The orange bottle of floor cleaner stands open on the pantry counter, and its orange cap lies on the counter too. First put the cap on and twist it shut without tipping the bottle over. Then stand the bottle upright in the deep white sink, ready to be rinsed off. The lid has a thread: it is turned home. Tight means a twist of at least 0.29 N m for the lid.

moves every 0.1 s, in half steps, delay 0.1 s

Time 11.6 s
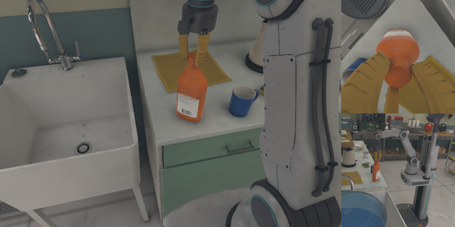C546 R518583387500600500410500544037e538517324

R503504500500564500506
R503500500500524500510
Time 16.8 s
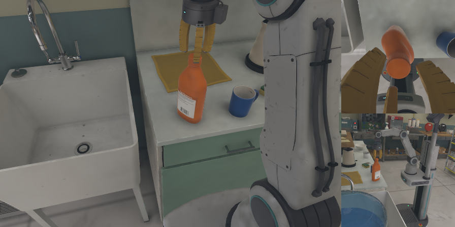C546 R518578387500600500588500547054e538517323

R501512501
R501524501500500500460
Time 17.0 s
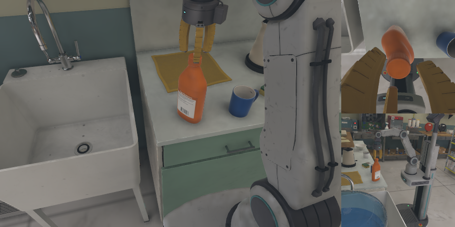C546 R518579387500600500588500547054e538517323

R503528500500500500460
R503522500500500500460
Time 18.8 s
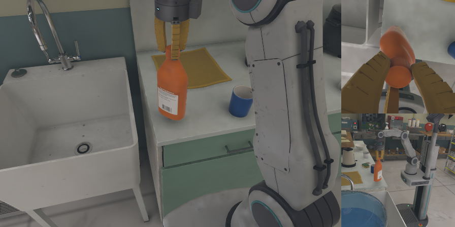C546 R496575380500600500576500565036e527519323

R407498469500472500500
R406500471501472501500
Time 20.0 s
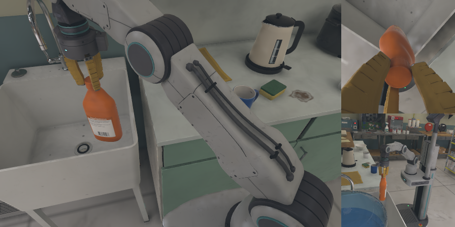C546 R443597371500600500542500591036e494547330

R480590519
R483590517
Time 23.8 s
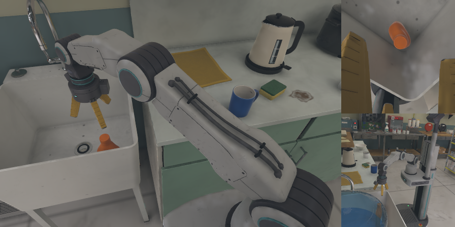C546 R437627373500600500542500591101e490556332

R503492497
hold
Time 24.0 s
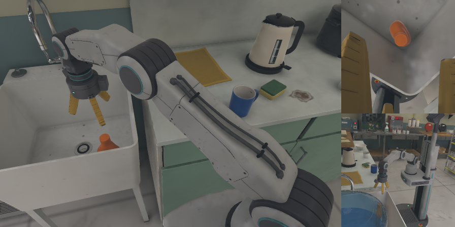C546 R438625372500600500542500591101e490555332

R503500500
hold
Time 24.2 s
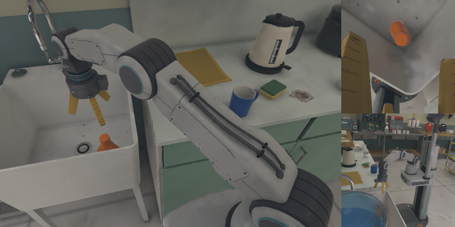C546 R438625372500600500542500591101e490555332

hold
hold
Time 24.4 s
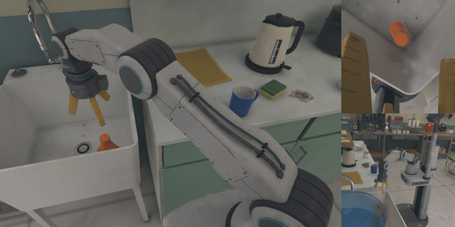C546 R438625372500600500542500591101e490555332

hold
hold
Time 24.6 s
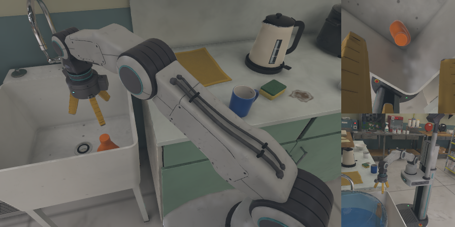C546 R438625372500600500542500591101e490555332

hold
hold
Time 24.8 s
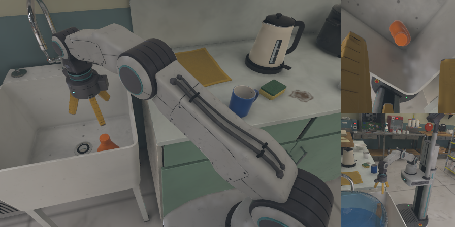C546 R438625372500600500542500591101e490555332

done
